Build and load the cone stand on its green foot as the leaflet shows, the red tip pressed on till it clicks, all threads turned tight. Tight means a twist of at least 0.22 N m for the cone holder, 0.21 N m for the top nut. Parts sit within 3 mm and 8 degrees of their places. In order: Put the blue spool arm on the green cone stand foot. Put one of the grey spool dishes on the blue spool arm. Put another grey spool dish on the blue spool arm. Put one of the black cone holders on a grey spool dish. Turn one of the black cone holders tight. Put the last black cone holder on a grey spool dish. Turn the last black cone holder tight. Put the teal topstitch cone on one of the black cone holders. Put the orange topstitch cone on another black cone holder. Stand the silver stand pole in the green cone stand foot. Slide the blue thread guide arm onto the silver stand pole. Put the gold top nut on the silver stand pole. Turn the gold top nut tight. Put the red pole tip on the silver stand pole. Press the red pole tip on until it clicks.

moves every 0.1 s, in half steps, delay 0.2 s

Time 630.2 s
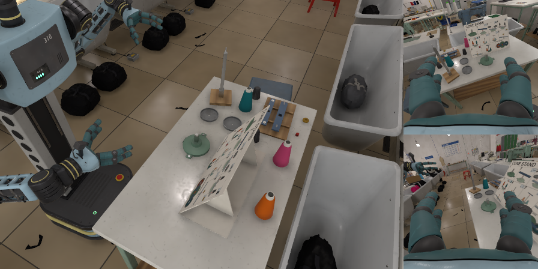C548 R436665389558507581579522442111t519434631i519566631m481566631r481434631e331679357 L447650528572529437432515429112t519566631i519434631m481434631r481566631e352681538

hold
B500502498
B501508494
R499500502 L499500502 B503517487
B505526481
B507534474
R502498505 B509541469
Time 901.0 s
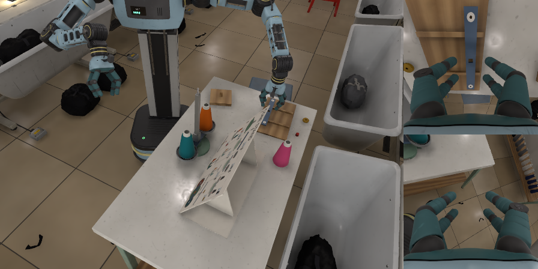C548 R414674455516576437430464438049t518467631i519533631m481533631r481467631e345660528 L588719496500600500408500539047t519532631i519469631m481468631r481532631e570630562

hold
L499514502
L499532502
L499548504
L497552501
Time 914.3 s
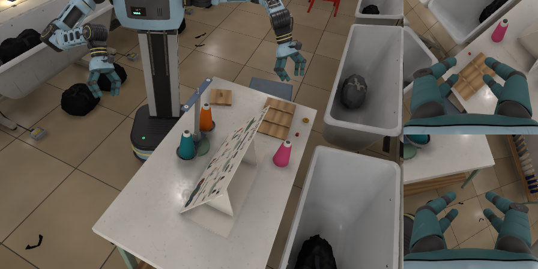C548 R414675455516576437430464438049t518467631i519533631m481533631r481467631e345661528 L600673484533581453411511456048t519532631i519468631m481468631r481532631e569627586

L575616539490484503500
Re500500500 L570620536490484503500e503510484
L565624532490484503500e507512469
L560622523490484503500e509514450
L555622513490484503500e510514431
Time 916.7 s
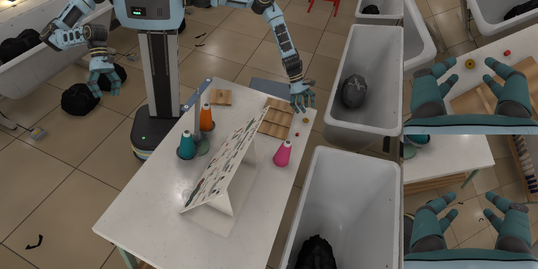C548 R414675455516576437430464438049t518467631i519533631m481533631r481467631e345660528 L628721491540577450422500438048t519532631i519468631m481468631r481532631e570631566

L525540473
L521538476
L517532483
L510524491
L506512496
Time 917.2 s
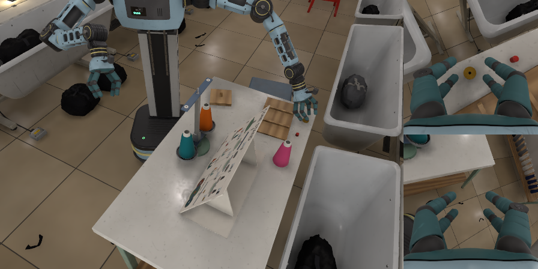C548 R414675455516576437430464438049t518467631i519533631m481533631r481467631e345660528 L633729484539577450422500438048t519532631i519468631m481468631r481532631e567639554

hold
hold
hold
hold
Lt500489500i500512500m500512500r500488500
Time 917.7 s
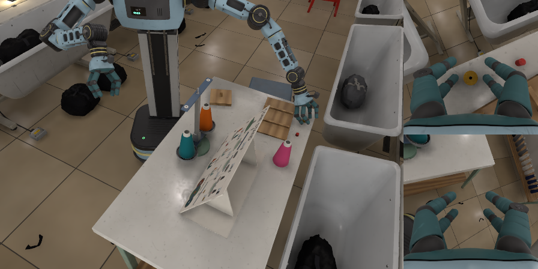C548 R414675455516576437430464438049t518467631i519533631m481533631r481467631e345660528 L634731484540577450422500438048t519532631i519468631m481468631r481532631e566643553

L497500501
Lt500489500i500512500m500512500r500488500
Lt500493500i500508500m500509500r500492500
Lt500497500i500505499m500506499r500494499
Lt500496498i500508497m500511496r500489496
Lt500493497i500512495m500517494r500484494
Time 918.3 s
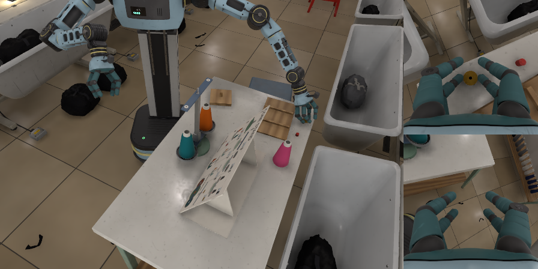C548 R414675455516576437430464438049t518467631i519533631m481533631r481467631e345660528 L634731484540577450422500438019t519518631i519482631m481478632r481521632e566643552

Lm500516494r500484494
hold
hold
Li500501500
hold
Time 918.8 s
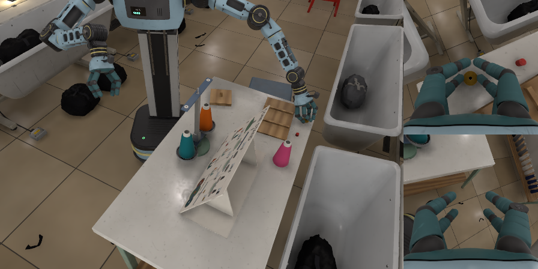C548 R414675455516576437430464438049t518467631i519533631m481533631r481467631e345660528 L634731484540577450422500438001t519511628i519494626m481480631r481520631e566643552

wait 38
L497492501
L497480501
L498458499
L497438501
L497438503
hold
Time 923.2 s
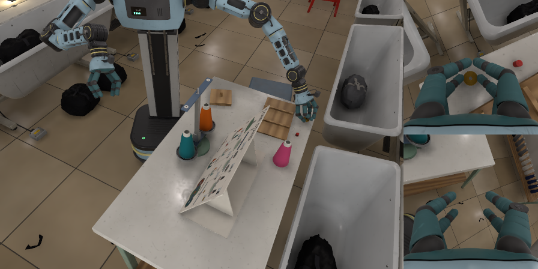C548 R414675455516576437430464438049t518467631i519533631m481533631r481467631e345660528 L634725483540577450422500438001t519511628i519494626m481480631r481520631e567638554

hold
hold
L497496501
hold
hold
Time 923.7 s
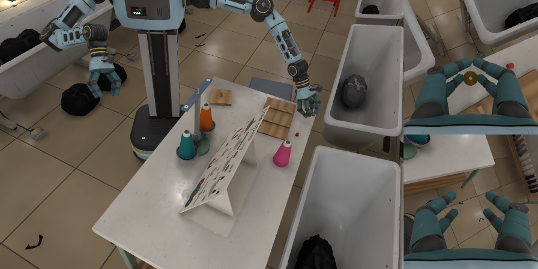C548 R414675455516576437430464438049t518467631i519533631m481533631r481467631e345660528 L634722484540577450422500438001t519511628i519494626m481480631r481520631e569635557

hold
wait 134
L491480490502508501500
L482460474506514500500
L467434454508520501500
L457416442508522501500
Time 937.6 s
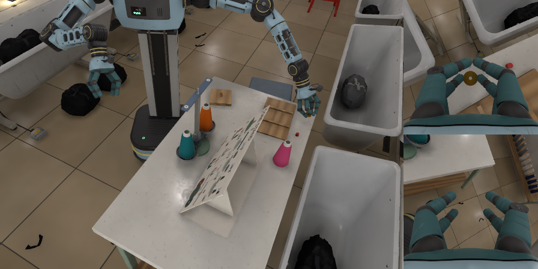C548 R414675455516576437430464438049t518467631i519533631m481533631r481467631e345660528 L633719482538578450420500440001t519511628i519494626m481480631r481520631e569634558

L449404435508522503500
L442398431508522503500
L437396431508520503500
L434396430506520502500
L429398432506522502500
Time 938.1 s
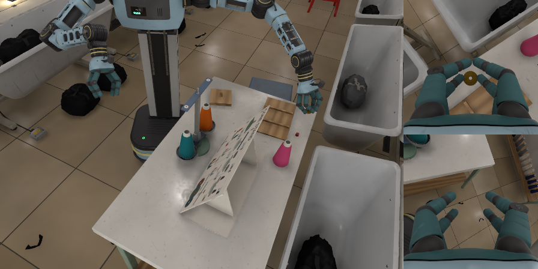C548 R414675455516576437430464438049t518467631i519533631m481533631r481467631e345660528 L622701469529581450412503453001t519511628i519494626m481480631r481520631e569630559

L426402433505522504500
L421404436505524504500
L416406438505524504500
L413408441506526502500e487478459
L409410444506528502500e486476457
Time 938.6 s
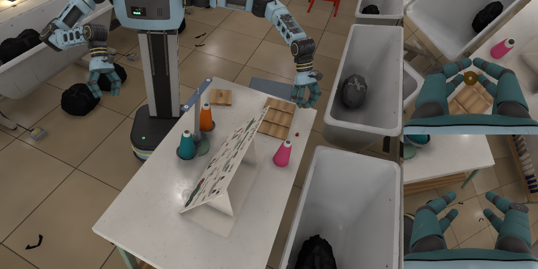C548 R414675455516576437430464438049t518467631i519533631m481533631r481467631e345660528 L605679453518584449405502470001t519511628i519494626m481480631r481520631e568627554

L406412448503530503500e486474457
L402416452503530503500
L397420455503530503500
L394422458503532503500
L391426461501532504500
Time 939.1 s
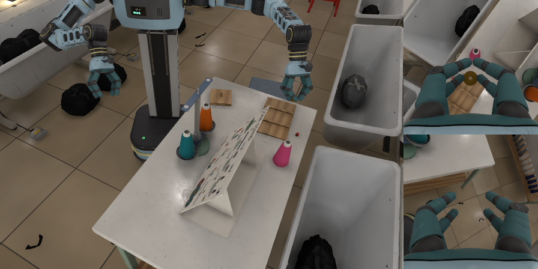C548 R414675455516576437430464438049t518467631i519533631m481533631r481467631e345660528 L585662442506586449400501491001t519511628i519494626m481480631r481520631e566622546

L389428465499534504500
L385434470499534504500
L384436474499534504500e478478467
L381440477496534505500e479476465
L377444482496534505500e478474471
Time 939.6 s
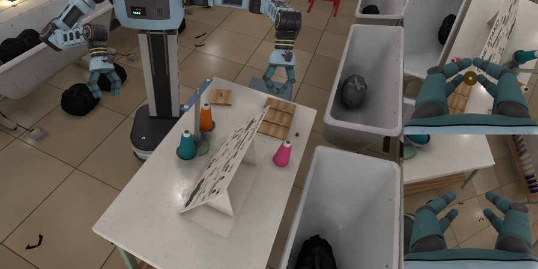C548 R414675455516576437430464438049t518467631i519533631m481533631r481467631e345660528 L564649436493586449401499513001t519511628i519494626m481480631r481520631e562618539

L375448487494534504500e480482472
L372454495494534504500e483486477
L372462503494532504500
L368468508492532504500
L367478516492532504500
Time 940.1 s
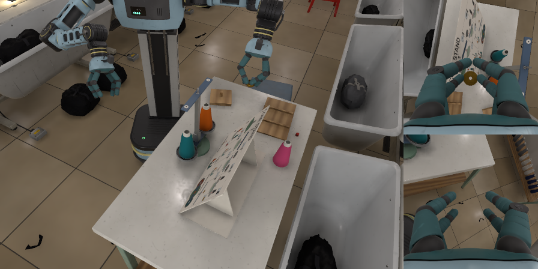C548 R414675455516576437430464438049t518467631i519533631m481533631r481467631e345660528 L535638433477583450408497538001t519511628i519494626m481480631r481520631e558614534

L367486523492530506500
L368500532492530506500
L374512538490530505500e502508501
L390534540488532504500e506512506
L411554536487530506500
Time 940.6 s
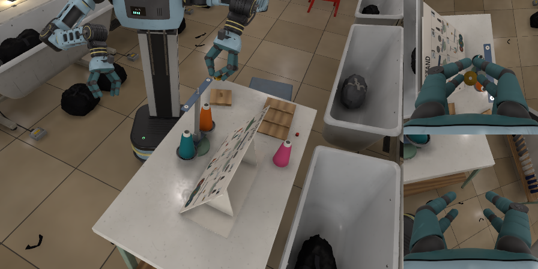C548 R414675455516576437430464438049t518467631i519533631m481533631r481467631e345660528 L508637438464580451418499557001t519511628i519494626m481480631r481520631e557614532

L444566525492522506500
L474564514
L494546506
hold
hold
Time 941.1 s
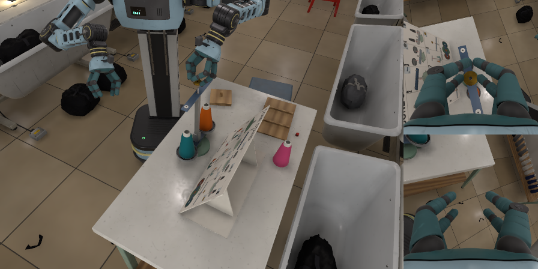C548 R414675455516576437430464438049t518467631i519533631m481533631r481467631e345660528 L498649442457576452426500567001t519511628i519494626m481480631r481520631e559619534

hold
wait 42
L501500503
L501502503498500499500
L503506503
L501510503
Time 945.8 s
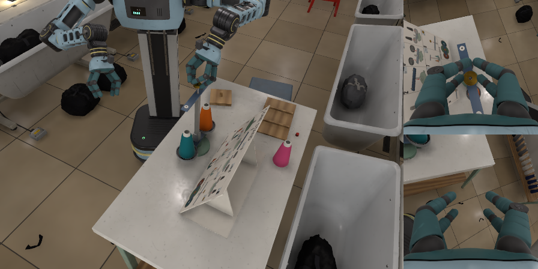C548 R414675455516576437430464438049t518467631i519533631m481533631r481467631e345660528 L498649442457576452426499567001t519511628i519494626m481480631r481520631e560619535

L501512503
L499514502
L499514504
L499516504
L499516504
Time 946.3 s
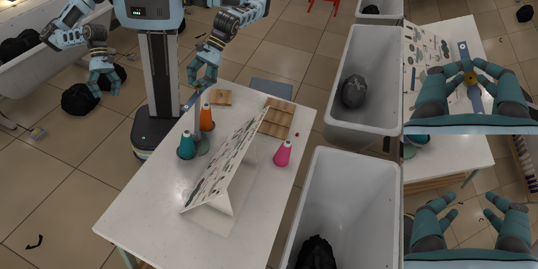C548 R414675455516576437430464438049t518467631i519533631m481533631r481467631e345660528 L499652442457576452426500567001t519511628i519494626m481480631r481520631e560620535

L499516502
L497516501
hold
hold
hold
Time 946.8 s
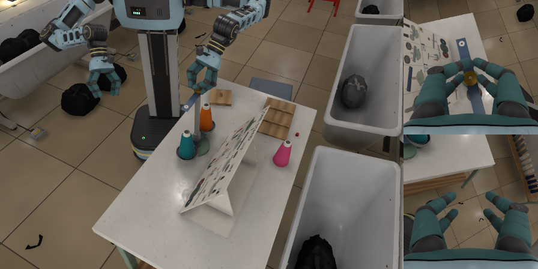C548 R414675455516576437430464438049t518467631i519533631m481533631r481467631e345660528 L499655442457576451425500567001t519511628i519494626m481480631r481520631e560621535

hold
L499502502
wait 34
Lt500501500i500499500m500514495r500486495
Lt500507501i500492502m500507497r500493497
Lt500515503i500481504m500496500r500505500
Lt500518503i500477504m500490500r500511500
Li500482503m500489501r500512501
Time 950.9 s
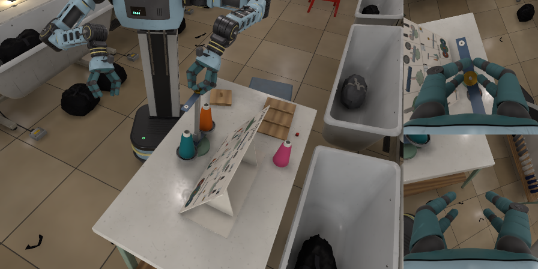C548 R414675455516576437430464438049t518467631i519533631m481533631r481467631e345660528 L499655442457576451426500567009t519515628i519490627m481479630r481520630e560621535

Lr500508501
Lm500497500r500503500
hold
hold
hold
L502494505501500498500
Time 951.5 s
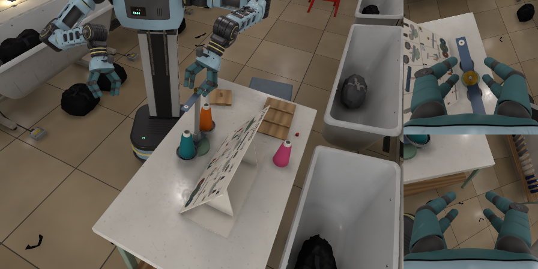C548 R414675455516576437430464438049t518467631i519533631m481533631r481467631e345660528 L499656442457576452426500567045t519531631i519469631m481469631r481531631e560621535

L505484510506500494500
L508478513512498489500
L505478510523498483500
L501484504531496477500
L497488501537494473500
L496492501539494469500e440462436
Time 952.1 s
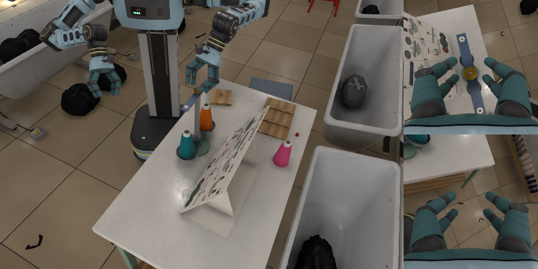C548 R414675455516576437430464438049t518467631i519533631m481533631r481467631e345660528 L500653444465586462425499566045t519531631i519469631m481469631r481531631e558618532

L496494501537492468500e435460439
L497494501537494468500
L497496501537492468500
L497498501537494468500
L496504501532494471500
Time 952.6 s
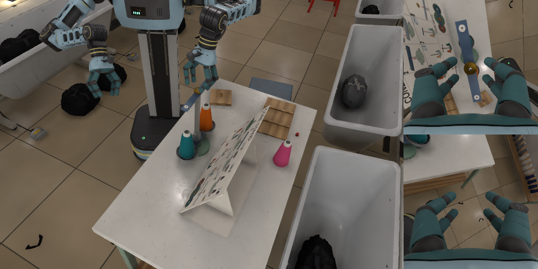C548 R414675455516576437430464438049t518467631i519533631m481533631r481467631e345660528 L501652444485597484422498562045t519531631i519469631m481469631r481531631e545611520

L495508502525496477500
L497508503514496486500
hold
hold
L501500504501500498500
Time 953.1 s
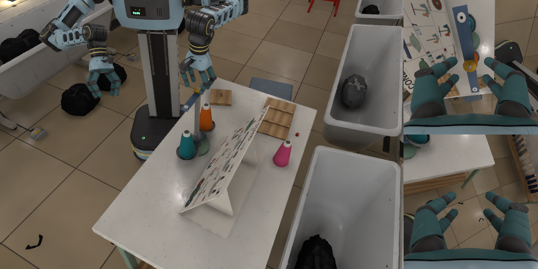C548 R414675455516576437430464438049t518467631i519533631m481533631r481467631e345660528 L500654444499600500419500559045t519531631i519469631m481469631r481531631e534609513

hold
L499500502
hold
Lt500498500i500502500m500502500r500498500
L501504503t500495500i500505500m500505500r500495500
